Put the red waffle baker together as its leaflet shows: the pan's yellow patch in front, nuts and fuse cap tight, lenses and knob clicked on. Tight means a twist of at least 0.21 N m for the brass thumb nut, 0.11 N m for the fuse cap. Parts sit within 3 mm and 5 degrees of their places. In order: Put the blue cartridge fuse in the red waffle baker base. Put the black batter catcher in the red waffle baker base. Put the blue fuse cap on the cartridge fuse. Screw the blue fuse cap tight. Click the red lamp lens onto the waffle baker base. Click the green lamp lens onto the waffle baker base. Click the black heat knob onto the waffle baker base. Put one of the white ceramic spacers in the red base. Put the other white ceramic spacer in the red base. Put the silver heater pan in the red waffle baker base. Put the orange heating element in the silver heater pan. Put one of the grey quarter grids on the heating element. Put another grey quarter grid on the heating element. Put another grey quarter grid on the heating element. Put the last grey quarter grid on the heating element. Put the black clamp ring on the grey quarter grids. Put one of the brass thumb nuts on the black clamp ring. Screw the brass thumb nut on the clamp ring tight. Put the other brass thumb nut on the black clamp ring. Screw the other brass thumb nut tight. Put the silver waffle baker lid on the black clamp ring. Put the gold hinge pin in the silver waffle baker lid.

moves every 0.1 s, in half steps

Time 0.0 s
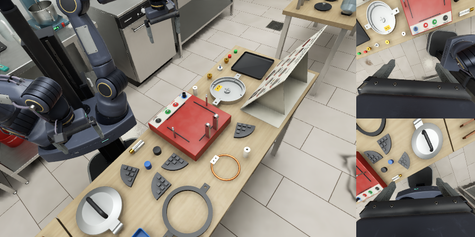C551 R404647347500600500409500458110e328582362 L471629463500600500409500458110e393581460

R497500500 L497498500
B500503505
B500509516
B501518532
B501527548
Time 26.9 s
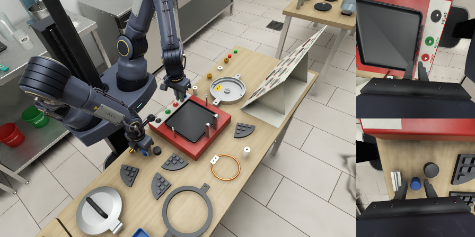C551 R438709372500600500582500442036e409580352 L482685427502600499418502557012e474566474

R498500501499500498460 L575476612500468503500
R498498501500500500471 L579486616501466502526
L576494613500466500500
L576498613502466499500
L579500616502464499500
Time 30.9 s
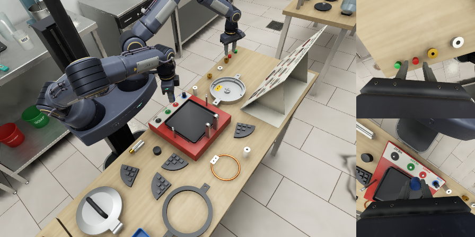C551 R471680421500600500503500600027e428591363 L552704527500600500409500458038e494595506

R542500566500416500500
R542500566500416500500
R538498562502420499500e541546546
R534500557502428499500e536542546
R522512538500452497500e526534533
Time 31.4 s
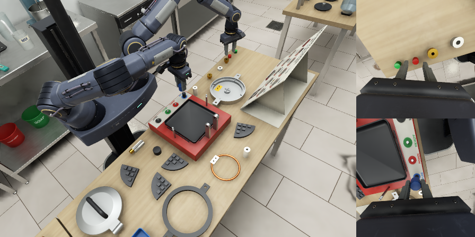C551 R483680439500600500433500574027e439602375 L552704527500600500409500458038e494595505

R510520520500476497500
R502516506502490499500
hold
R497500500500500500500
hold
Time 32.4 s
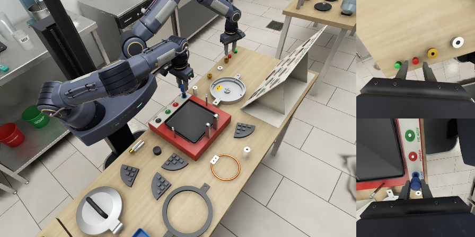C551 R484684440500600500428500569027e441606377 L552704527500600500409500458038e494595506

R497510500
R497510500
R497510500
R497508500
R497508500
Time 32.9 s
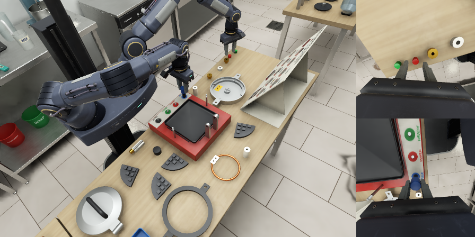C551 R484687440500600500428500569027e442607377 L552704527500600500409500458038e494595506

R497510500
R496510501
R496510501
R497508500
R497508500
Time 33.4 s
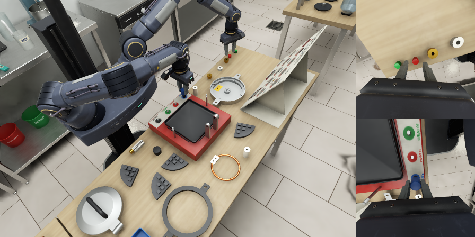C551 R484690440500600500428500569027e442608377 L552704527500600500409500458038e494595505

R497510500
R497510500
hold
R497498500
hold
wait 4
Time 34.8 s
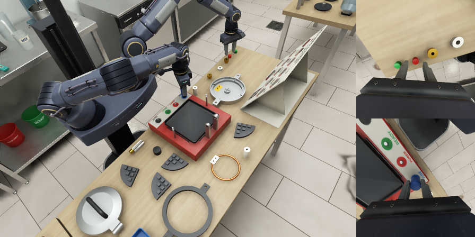C551 R484691440500600500480500598027e442605379 L552704527500600500409500458038e494595506

R497502500500596500500
R497500500500594500500
R497500500500596500500
R497500500500596500500
R497502500500596500500
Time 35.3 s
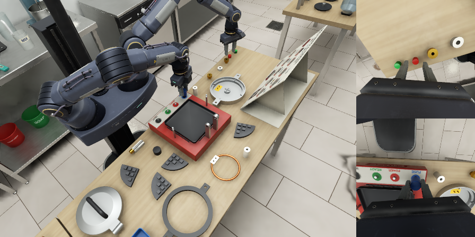C551 R484691440500600500554500584027e440599384 L552704527500600500409500458038e494595505

R497502500500598500500
R497500500500598500500
R497500500500594500500
R497500500500594500500
R497500500500596500500
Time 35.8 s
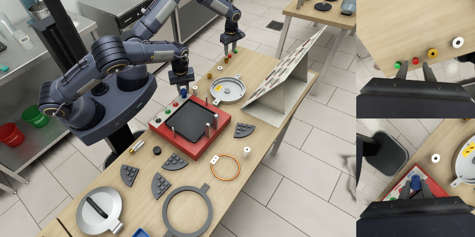C551 R484691440500600500600500504027e437594390 L552704527500600500409500458038e494595505

R497502500500596500500
R497500500500596500500
R497500500500596500500
R497500500500596500500
R497500500500594500500
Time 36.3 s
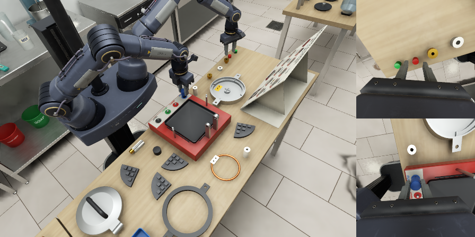C551 R484691440500600500573500432027e434589397 L552704527500600500409500458038e494595505

R497500500500594500500
R497500500500594500500
R497500500500596500500
R497502500500596500500
R497502500500596500500
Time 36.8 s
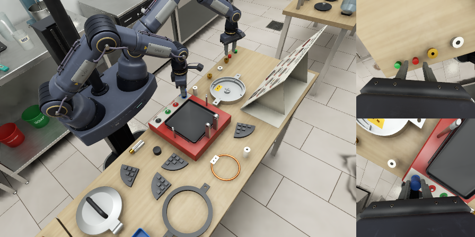C551 R484691440501600500487500401027e430586405 L552704527500600500409500458038e494595505

R497500500500596500500
R497500500500596500500
R497500500500596500500
R497500500500596500500
R497500500500596500500
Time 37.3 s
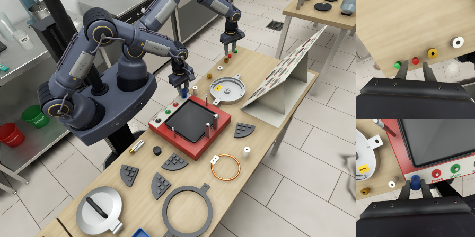C551 R484691440500600500416500446027e427584414 L552704527500600500409500458038e494595505

R497500500500596500500
R497500500500596500500
R497500500500596500500
R497500500500594500500
R497502500500596500500
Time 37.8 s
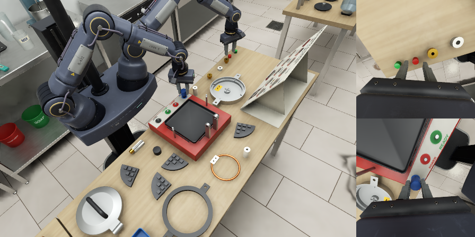C551 R484691440500600500404500529027e424585423 L552704527500600500409500458038e494595505

R497502500500596500500
R497500500500598500500
R497500500500596500500
R498500501500594500500
R498500501500582500500
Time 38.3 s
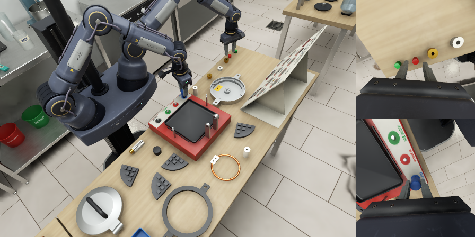C551 R484691440500600500453500588027e420587432 L552704527500600500409500458038e494595505

R498500501500546500500
hold
hold
R498500501500500500510
R498500501500498500508
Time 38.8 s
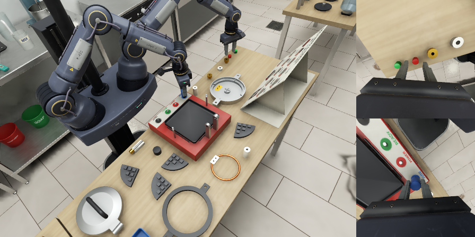C551 R484691440500600500473500596027e420588434 L552704527500600500409500458038e494595505

hold
R497500500500498500500
R496500498500498500500
R497498500500466500500e499504506
R497498500500426500500
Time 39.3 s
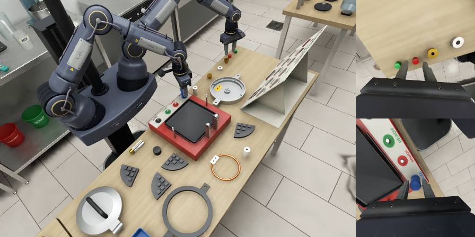C551 R484692440500600500457500590035e420588435 L552704527500600500409500458038e494595505

R497498500499402498500
R499498498500398500500
R497498500500396500500
R497500500500396500500
R497500500500398500500
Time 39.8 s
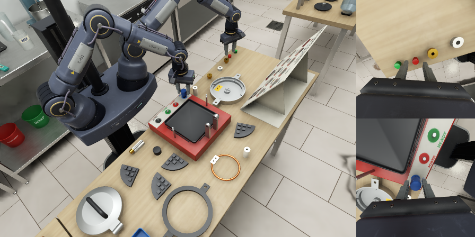C551 R484692440500600500404500527035e423586427 L552704527500600500409500458038e494595505

R497498500500398500500
R497498500500398500500
R496498498500396500500
R497498500500396500500
R497498500500396500500
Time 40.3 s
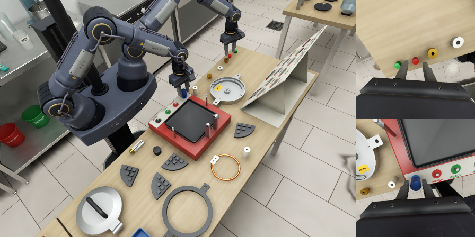C551 R484692440500600500427500432035e426585417 L552704527500600500409500458038e494595505

R497498500500398500500
R497498500500398500500
R497500500500396500500
R497500500500396500500
R497500500500396500500
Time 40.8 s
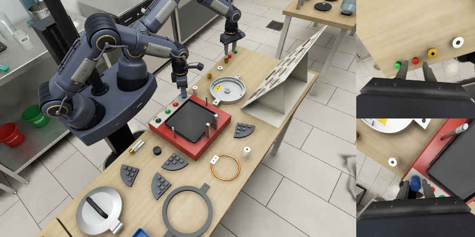C551 R484692440500600500512500401035e430586407 L552704527500600500409500458038e494595505

R497498500500400500500
R497498500500430500500
R497498500500470500500
hold
R496498501500500500465
hold
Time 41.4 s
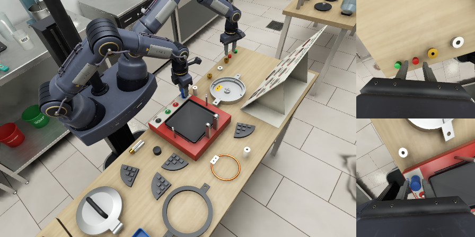C551 R484692440500600500550500414035e432587402 L552704527500600500409500458038e494595505

hold
hold
hold
hold
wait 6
R496498501500540500500
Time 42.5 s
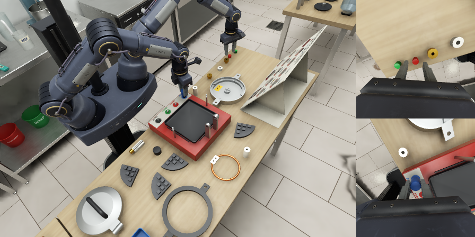C551 R484692440500600500550500414027e432587403 L552704527500600500409500458038e494595505

R496500501500580500500
R496500501500598500500
R496500501500598500500
R496500501500600500500
R496500501500598500500
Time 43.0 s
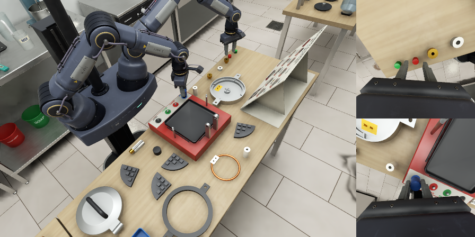C551 R484692440500600500481500402027e429585410 L552704527500600500409500458038e494595505

R496500501500600500500
R496500501500598500500
R496500501500598500500
R496500501500600500500
R496500501500598500500
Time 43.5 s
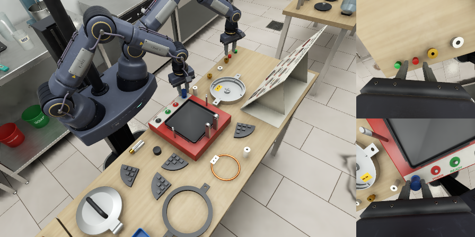C551 R484692440500600500408500462027e425585420 L552704527500600500409500458038e494595505

R496500501500600500500
R496500501500600500500
R496500501500596500500
R496500501500588500500
R496498501500574500500
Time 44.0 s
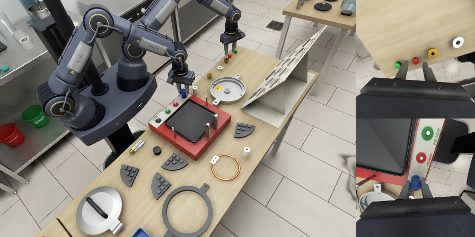C551 R484692440500600500411500546027e422586429 L552704527500600500409500458038e494595505

R497498502500556500500
R497498502500538500500
R497498502500520500500
hold
hold
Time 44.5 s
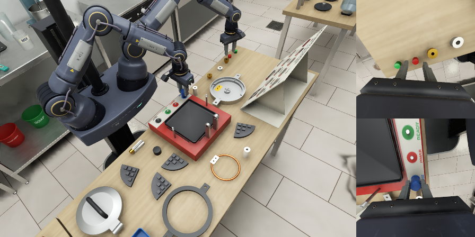C551 R484692440500600500429500570027e420587432 L552704527500600500409500458038e494595505

R497498500
hold
hold
hold
R497498500500500500511
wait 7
R497498500
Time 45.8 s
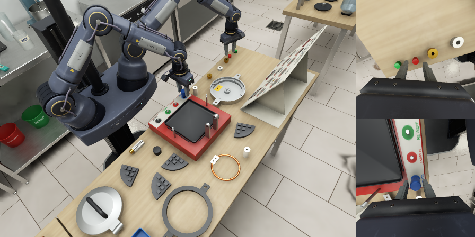C551 R484692440500600500429500571038e420587432 L552704527500600500409500458038e494595505

R497486500 L497508500
R496470501 L497520500
R493454495500498500500 L497528500
R491446482500494500500 L499528498500500500462
R479450450500484500500 L499518498
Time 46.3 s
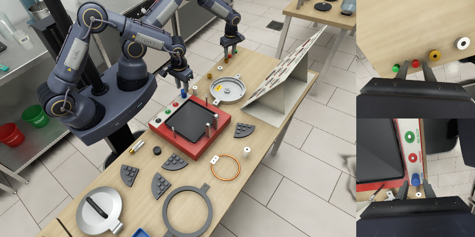C551 R483683439500600500428500569038e417582430 L552710527500600500409500458038e496599506

R467458416500472500516 L497506500
R456464392500464500500
R454468383500462500500
R450472379500460500500
R450478374500458500500
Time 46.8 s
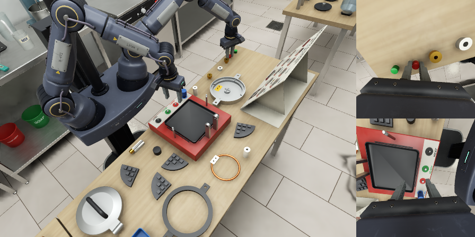C551 R473674412500600501410500544054e409569411 L552711527500600500409500458018e497599506

R451488376498458501500
R450496374497458500500
R451502376499458498500
R450508374500458500500
R455530385498462501500
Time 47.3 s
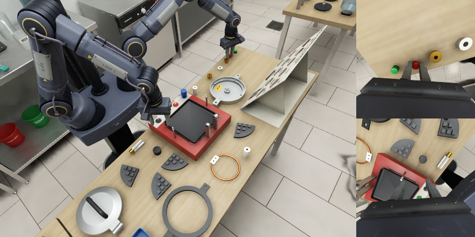C551 R460674379501600501400501507054e402563389 L552711527500600500409500458018e497599506

R460558397498466501500
R465584416498472501500
R475594439500480500500
R483580462500486500500
R488558479
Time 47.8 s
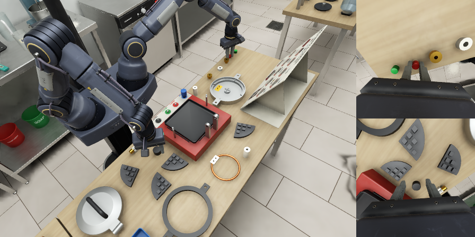C551 R453694359500600501401500484054e411571373 L552711527500600500409500458018e497600506

R495526494499498498500
hold
R497500500
hold
hold
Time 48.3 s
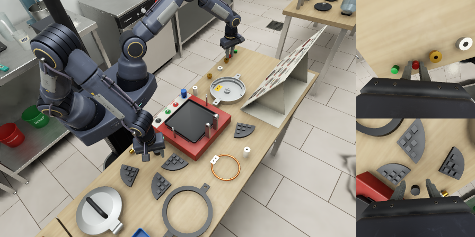C551 R452698359500600500401500483054e413572372 L552711527500600500409500458018e497600506

L498484497
L495464497
L481436479
L464416457500498500500
R497498500 L449406438500496500500
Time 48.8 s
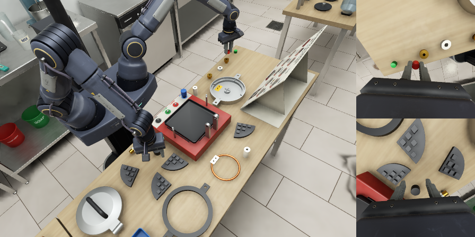C551 R452698359500600500401500483054e413572372 L547697520501600500410501457018e491589503

L436406425500496500500
L428420414
L420438405498496501500
L416458396498494501500
L413478393
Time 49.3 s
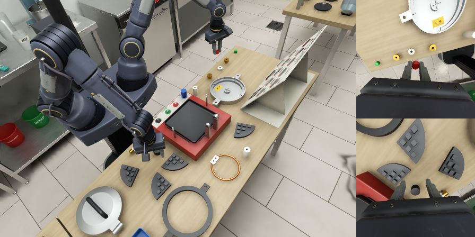C551 R452697359500600500401500483054e413572373 L528680497501600500412501453018e472569494

L413492393500496503500
L409498391500496503500
L410500392500494500500
L411500390
L411498390498496501500
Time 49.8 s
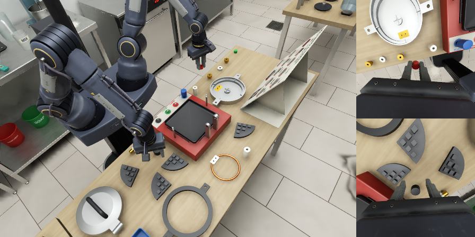C551 R452697359500600500401500483054e413572373 L507680471501600501413501450018e460562491

L412498391498494501500
L411498390
L411500390498496501500
L412504391498494501500
L413508393498494501500
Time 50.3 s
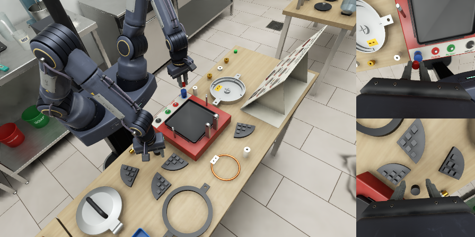C551 R452697359500600500401500483054e413572373 L482681440501600500416501446018e461561486

L427526410
L445550434498498501500
L469556463498498501500
L486550486
L496530498
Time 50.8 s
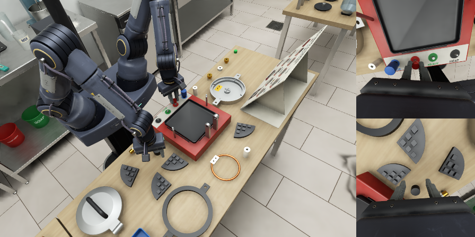C551 R452697358500600500401500483054e413572373 L473692428500600500417500445018e472565468

hold
hold
hold
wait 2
L500500500
hold
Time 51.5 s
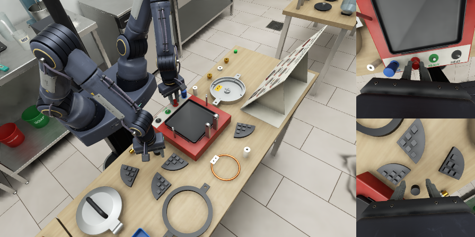C551 R452697359500600500401500483054e413572373 L473693428500600500417500445018e473566466

L500500500
hold
L498500501
hold
L498500501
L500502500
L499506498
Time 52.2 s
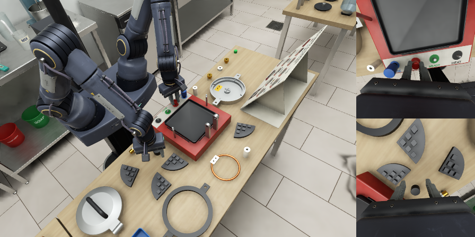C551 R452697359500600500401500483054e413572373 L473694428500600500417500445018e473566466

L497510500
L498510501e513508490
L498510501e512508493
L498510501
L497510500
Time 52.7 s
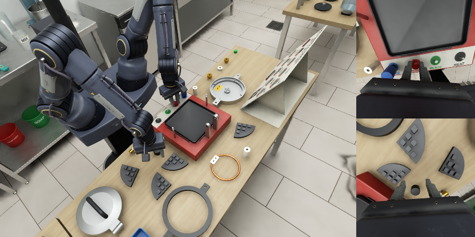C551 R452697359500600500401500483054e413572373 L473696428500600500417500445018e476568463

L497510500
L497514500
L498518501
L499520498
L498520501
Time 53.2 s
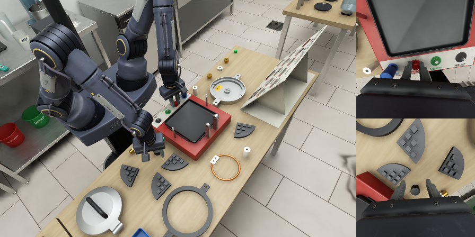C551 R452697359500600500401500483054e413572373 L473697428500600500417500445019e476568462

L498500501
hold
hold
hold
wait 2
L497496500
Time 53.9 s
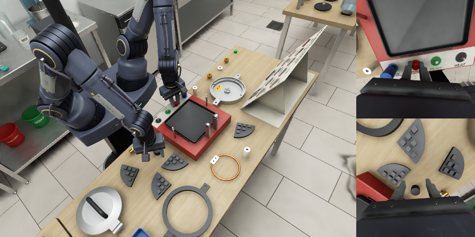C551 R452697358500600500401500483054e413572373 L473697428500600500417500445018e476568462

hold
L497496500
hold
hold
L498492501
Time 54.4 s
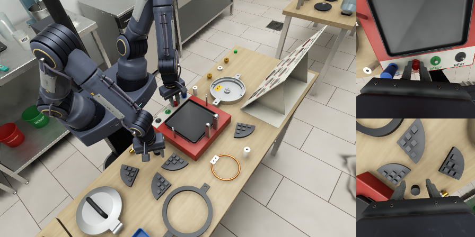C551 R452697359500600500401500483054e413572373 L473697428500600500417500445018e476568462

L498488501
L498486501
L498486501
hold
L497496500
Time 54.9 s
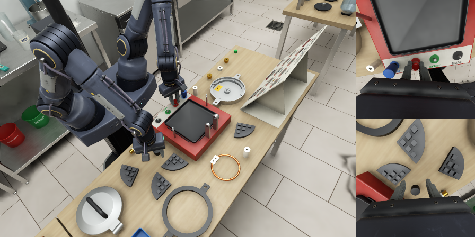C551 R452697359500600500401500483054e413572373 L473694428500600500417500445018e474567466

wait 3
L498500501
L500502500
L497506500
L497510500
L497510500
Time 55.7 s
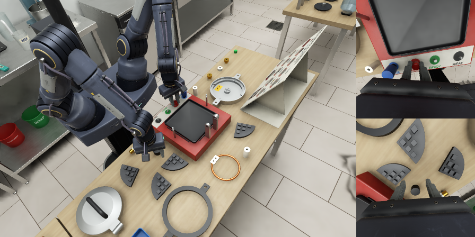C551 R452697359500600500401500483054e413572373 L473696428500600500417500445018e475567464

L500508500
L498508501500500500500
L497510500
L497510500
L497510500
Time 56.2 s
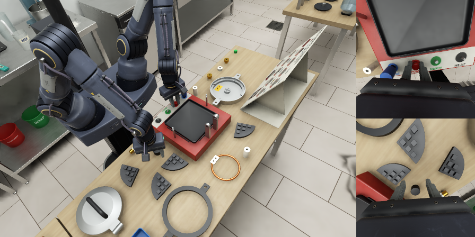C551 R452697359500600500401500483054e413572373 L473697428500600500417500445018e476568462

L499514498
L499518498
L500500500
hold
hold
